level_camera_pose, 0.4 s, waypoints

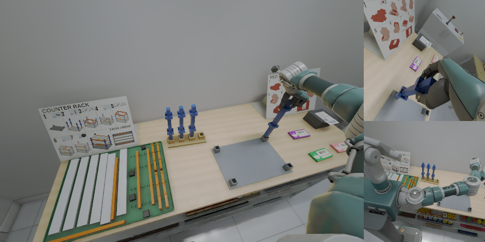R 520 468 547, -1 100 -1, 97 1 26, 32, tips 15 23 124, 23 70 125, 6 70 125, -10 42 56, -22 41 51. Base. Head -15 46. Camera 1606, 0 72 69, 100 0 0
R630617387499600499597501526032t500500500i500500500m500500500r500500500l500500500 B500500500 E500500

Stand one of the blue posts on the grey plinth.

R630618387500600499597500525017t504537485i498480494m499481493r500499501
